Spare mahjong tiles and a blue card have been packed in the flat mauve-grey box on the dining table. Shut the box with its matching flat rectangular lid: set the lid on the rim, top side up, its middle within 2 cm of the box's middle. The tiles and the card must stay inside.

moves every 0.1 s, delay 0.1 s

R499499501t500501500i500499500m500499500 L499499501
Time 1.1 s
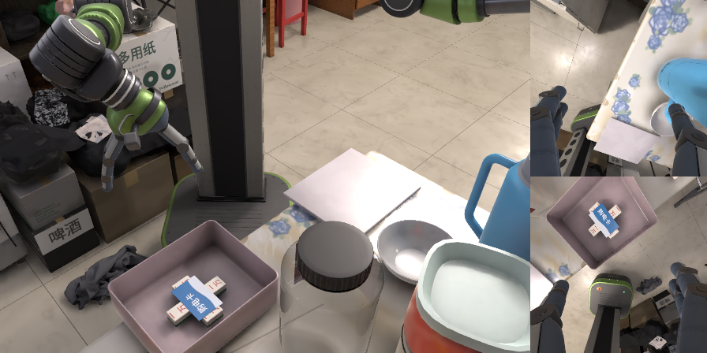C540 R453628405504600498402503481126t500425646i512574647m488574647e421590487 L634629436500600500456500410126t500575645i512426647m488426647e576588507

R503502507498498501500t500509500i500491500m500491500
R509507514494495502500t500512500i500488500m500488500
R517514525490491503500t500511500i500489500m500489500
R524520534486488504500t500510499i500490499m500490499 L499498502
R528523539484486505500t500511500i500489500m500489500
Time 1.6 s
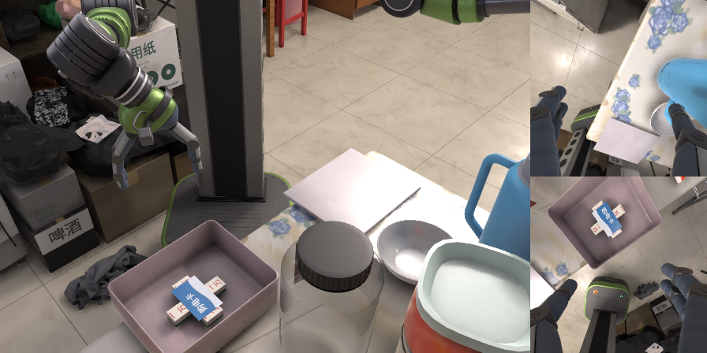C540 R456631409502600491403499475106t500437646i512561647m488561647e422594491 L634629436500600500456500410126t500575645i512426647m488426647e576588507

R529525542482484506500t500511500i500489500m500489500
R529525541482484506500t500512500i500488500m500488500
R528525541482484506500t500511500i500489500m500489500
R528524539482484506500t500511500i500489500m500489500
R527524539482484506500t500511500i500488500m500488500
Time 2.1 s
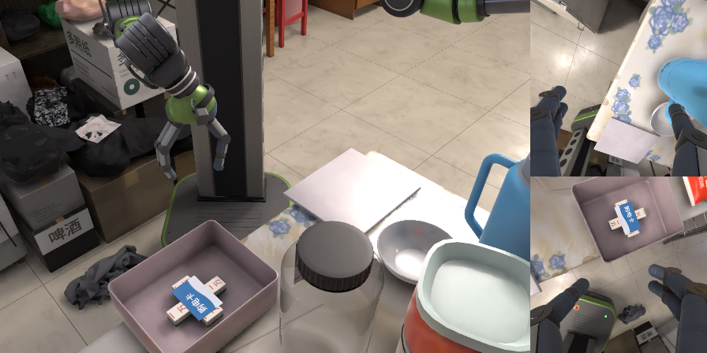C540 R470643426498593464413481455070t500456646i512543647m488543647e426611517 L634629436500600500456500410126t500575645i512426647m488426647e576588507

R527524538482484506500t500511500i500489500m500489500
R526524538483484506500t500512498i500491499m500491499
R526523537483484506500t500503500i500497500m500497500
R525523537483484506500t500511497i500491498m500491498
R525522536482484505500t500499500i500499500m500499500
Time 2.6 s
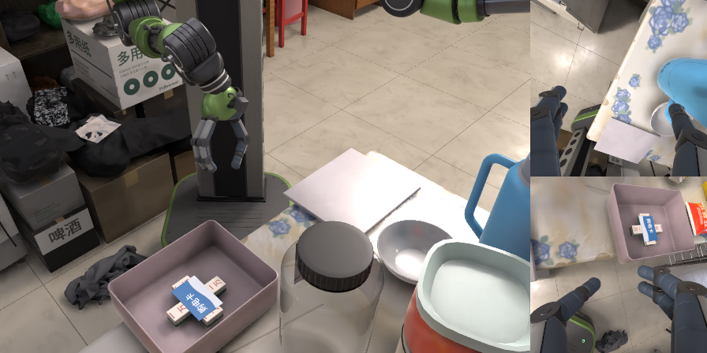C540 R480651439500583444425463445047t500468645i512532646m488532646e424617532 L634629436500600500456500410126t500575645i512426647m488426647e576588507

R524522535482484505500i500501500m500501500
R524522534482484505500
R523522534482484506500t500498501
R523521533482484506500t500499501
R522521533482484506500
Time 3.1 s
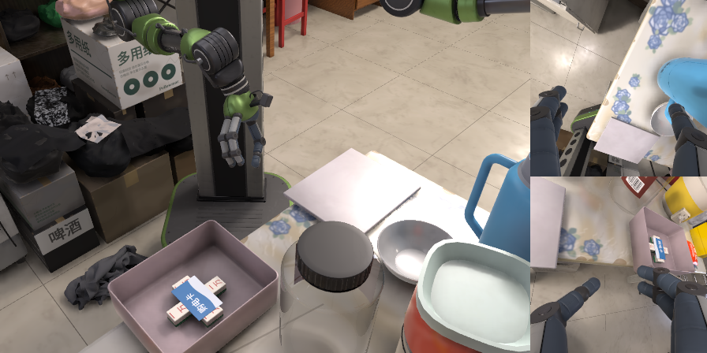C540 R491660453509566425442442442047t500467645i512532646m488532646e419620547 L634629436500600500456500410126t500575645i512426647m488426647e576588507

R522521532482484506500
R521520531482484505500
R520520530482484505500
R520519530482484505500
R520519529482483506500
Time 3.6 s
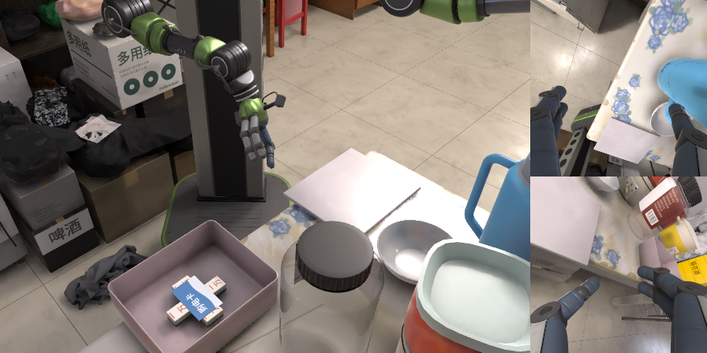C540 R500669465522546414461424449048t500467646i512532646m488532646e413621555 L634629436500600500456500410126t500575645i512426647m488426647e576588507

R519519528482483506500
R518519527482484506500
R518518527483484506500
R518517526483484506500
R518517526483484506500
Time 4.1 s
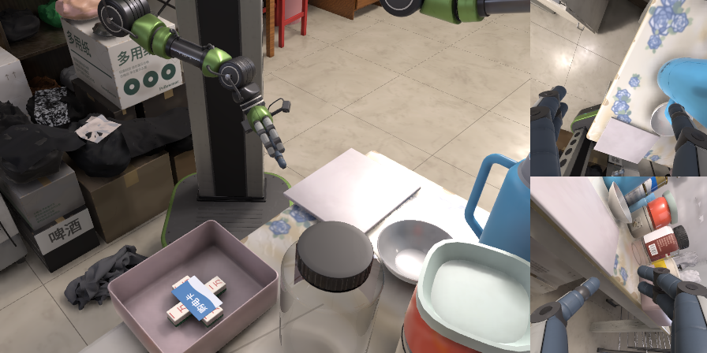C540 R510677477541525412480408465048t500467646i512532646m488532646e410621557 L634629436500600500456500410126t500575645i512426647m488426647e576588507

R517516525482484506500
R516516524482484506500
R516515523482483506500
R515516522482483506500
R514514520484485505500
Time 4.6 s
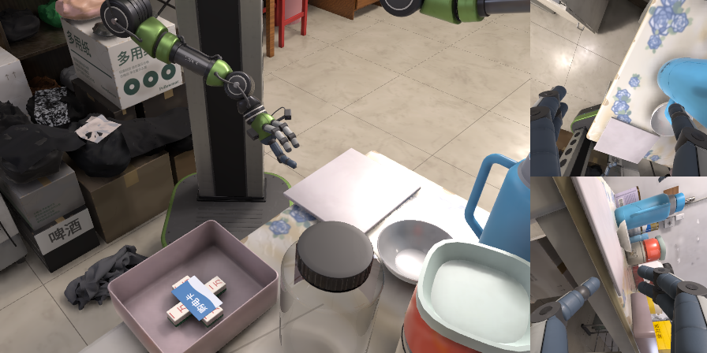C540 R517682485557509418493401485048t500467646i512532646m488532646e412621556 L634629436500600500456500410126t500575645i512426647m488426647e576588507

R511512517486487504500
R508508513490491503500
hold
hold
hold
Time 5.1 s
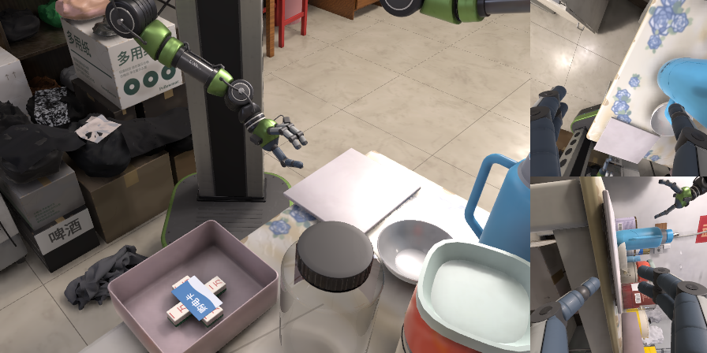C540 R521686491568500427500400500048t500467646i512532646m488532646e415621555 L634629436500600500456500410126t500575645i512426647m488426647e576588507

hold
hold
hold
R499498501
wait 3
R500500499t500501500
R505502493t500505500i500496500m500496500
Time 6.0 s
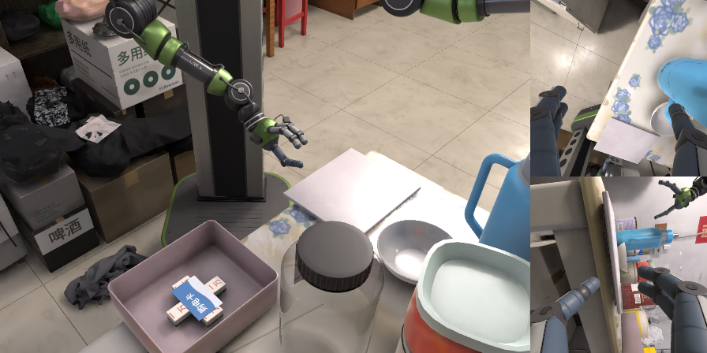C540 R521686491568500427500400500048t500467646i512532646m488532646e415621555 L634629436500600500456500410126t500575645i512426647m488426647e576588507

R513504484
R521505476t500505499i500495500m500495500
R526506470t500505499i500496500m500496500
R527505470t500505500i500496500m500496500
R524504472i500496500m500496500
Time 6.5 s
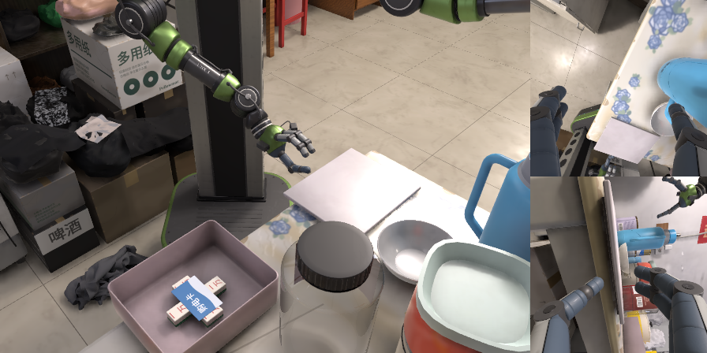C540 R527688484568499427500400500037t500473645i512527646m488527646e424620551 L634629436500600500456500410126t500575645i512426647m488426647e576588507

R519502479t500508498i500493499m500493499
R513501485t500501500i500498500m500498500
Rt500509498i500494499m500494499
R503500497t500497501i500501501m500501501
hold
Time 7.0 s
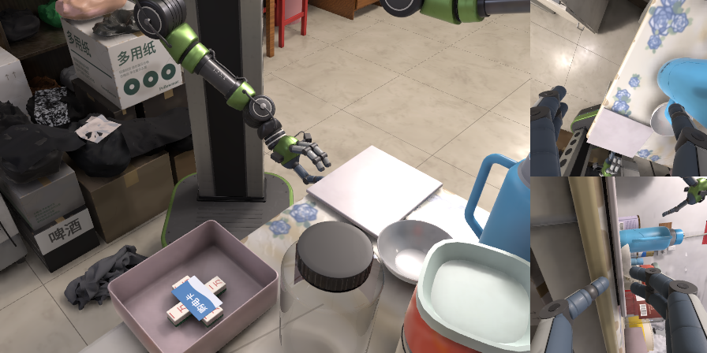C540 R535689475568500427500400500025t500479645i512522646m488522646e436616544 L634629436500600500456500410126t500575645i512426647m488426647e576588507

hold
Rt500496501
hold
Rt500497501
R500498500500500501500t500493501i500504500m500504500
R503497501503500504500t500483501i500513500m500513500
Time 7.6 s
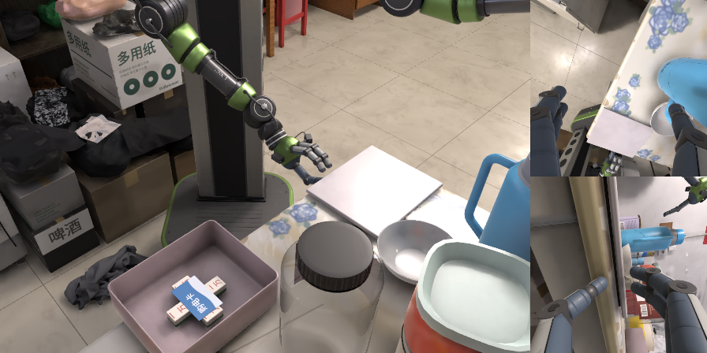C540 R535689475568500427500400500028t500477645i512523647m488523647e437616544 L634629436500600500456500410126t500575645i512426647m488426647e576588507

R506495502507500507500t500479500i500514500m500514500
R510495504511500510500t500480499
R512495506513500512500t500485499
R513496507515500513500t500498500
R513496507515499514500t500506501
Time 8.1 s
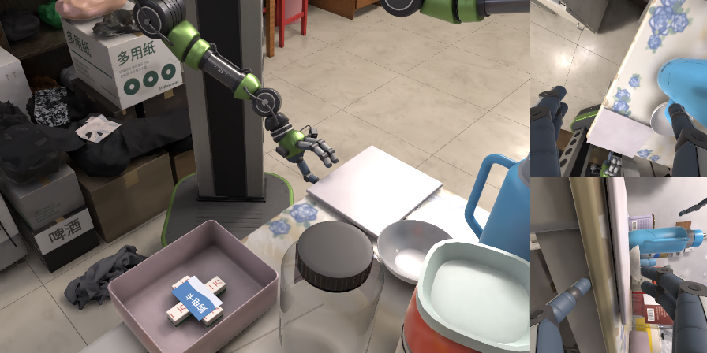C540 R538688476567517427512401488066t500453645i512536647m488536647e435617545 L634629436500600500456500410126t500575645i512426647m488426647e576588507

R512496506515499514500t500508501
R512497505515499514500t500506500
R512497503515500513500
R511499502515500513500
R511499501515500514500
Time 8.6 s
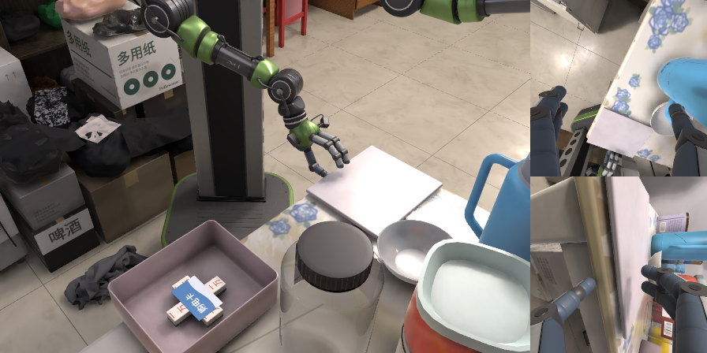C540 R543688478561544434530410468058t500461645i512537647m488537647e440615543 L634629436500600500456500410126t500575645i512426647m488426647e576588507

R511500501515500514500
R511500500514500514500
R511501500514500514500
R508502500512500511500
R504504500
